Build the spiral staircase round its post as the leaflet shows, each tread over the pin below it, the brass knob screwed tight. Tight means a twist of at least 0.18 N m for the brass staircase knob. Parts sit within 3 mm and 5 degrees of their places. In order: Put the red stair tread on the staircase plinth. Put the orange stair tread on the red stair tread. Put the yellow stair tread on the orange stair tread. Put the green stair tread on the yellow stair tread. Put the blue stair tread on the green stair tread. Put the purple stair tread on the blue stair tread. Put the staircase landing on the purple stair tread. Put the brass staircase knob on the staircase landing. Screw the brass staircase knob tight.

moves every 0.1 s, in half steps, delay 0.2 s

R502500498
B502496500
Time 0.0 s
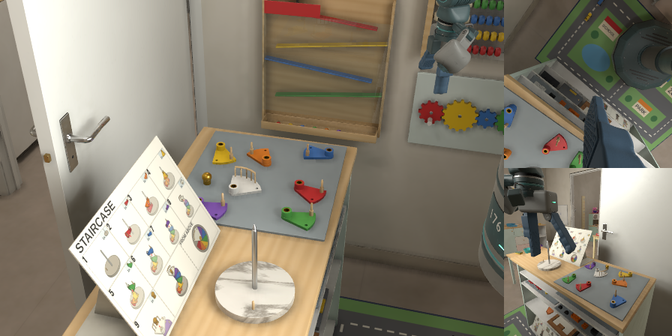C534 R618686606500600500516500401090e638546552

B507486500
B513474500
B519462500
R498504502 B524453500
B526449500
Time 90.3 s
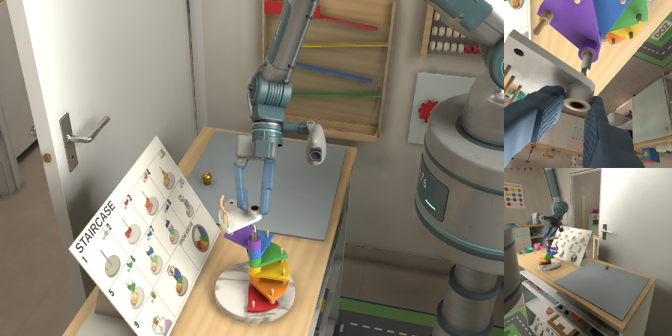C534 R505705506491576436599499485025e549570545

hold
hold
R502512502
R500524506500498500500
R500528504
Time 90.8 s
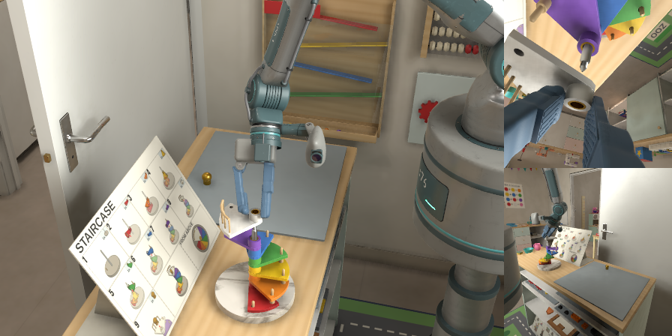C534 R505705504493576435599499488025e548570543

R500526502
R502516500
hold
hold
hold
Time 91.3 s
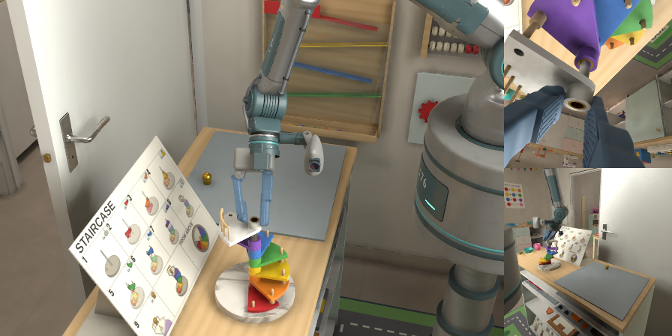C534 R504711505494576435599499488025e545575544

hold
R500508498502500504500
R500514498503500506500
R500514498
R502510500
R500508498500502500500
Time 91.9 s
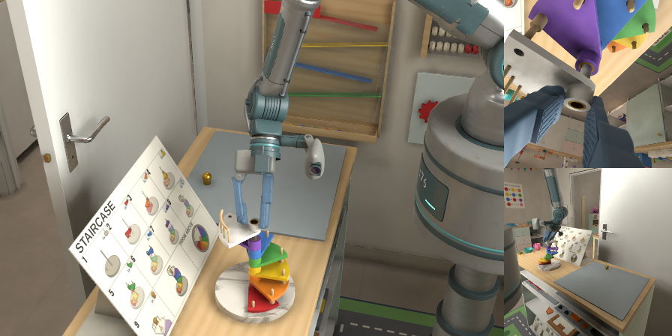C534 R504713505492577436599501489025e545575543

R500506498500504500500
R500504498498506500500
R500504498498506500500
R500506498500506500500
R500508498500506500500
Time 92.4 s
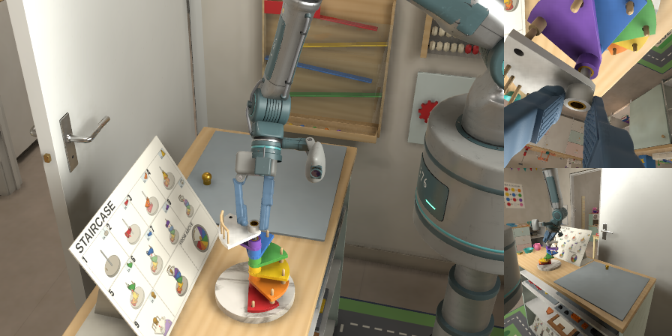C534 R504714505490577437599502486025e544576543

R500506498
R500506498498502500500
R500510498
R502514498498498500500
R504516500498490498500
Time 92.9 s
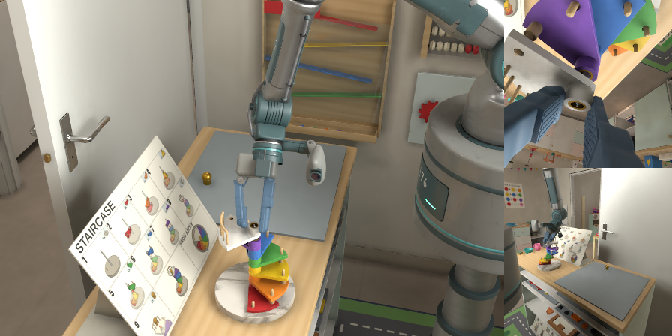C534 R504715505488577437598501482025e544577543

R504516500498482498500
R504510500498482498500
R504504500500488500500
hold
hold
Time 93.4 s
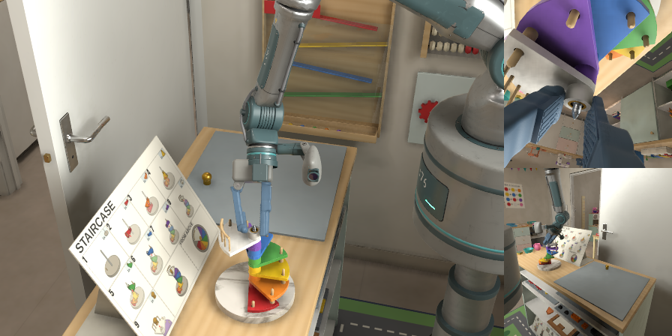C534 R504718505497576435600499494025e541581544

R502504498500500500521
hold
hold
hold
hold
hold
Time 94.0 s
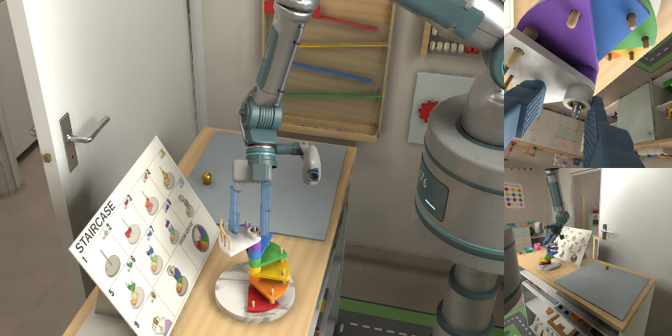C534 R504718505497576435600499495046e541582544

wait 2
R507488515
R509472533
R505460559500506504500
R496460576501516510500
R485476579504528522500
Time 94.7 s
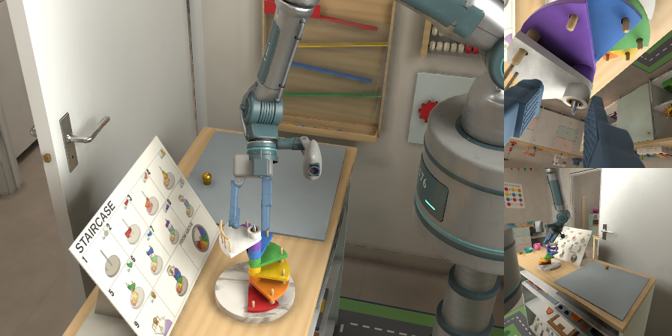C534 R505715509497576435600499495046e543579546

R476496576509538533500
R469518582523534538500
R466532590537526537500
R466538592548518530500
R470536590554514523500
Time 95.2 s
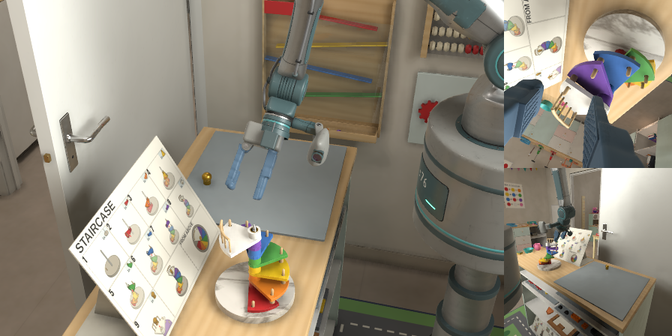C534 R500711530464576446593523472046e550572558

R473534586557508515500
R477534582558504505500
R477534582553502490500
R479534583546502480500
R477536586530504472500
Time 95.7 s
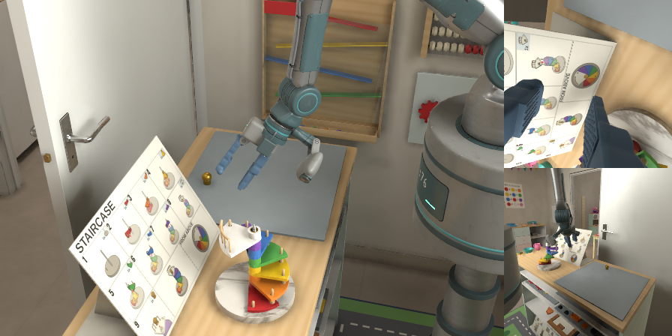C534 R491721557447584492584552484046e547575556

R476542594513510465500
R471544602501514462500
R471546604493514461500
R469542604489512465500
R473542602491508469500
